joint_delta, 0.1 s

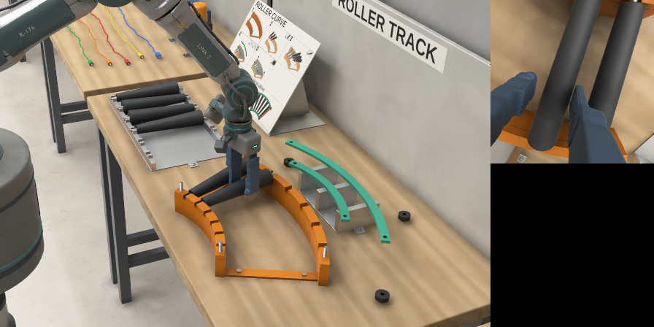R joints 27 53 88 0 38 -27, 578 -281 911, -1 0 -100, 0 100 0, 47. Torso joints 295. Base. Camera -338 -1369 1838, 56 64 -52, 77 -64 3

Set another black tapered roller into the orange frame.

R495455516511523501505
